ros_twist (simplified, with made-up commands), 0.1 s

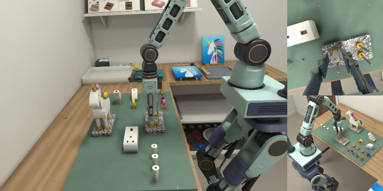R 455 41 90, 0 0 -100, 1 -100 0, 40. Base. Camera 453 825 547, 3 -91 -42, -100 -2 -4

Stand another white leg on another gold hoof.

twist: {linear: {x: 0.003, y: 0.009, z: 0.075}, angular: {x: 0.00, y: 0.00, z: 0.00}}
gripper: {position: 0.040}
cmd_vel: {linear: {x: 0.000, y: 0.000}, angular: {z: 0.00}}
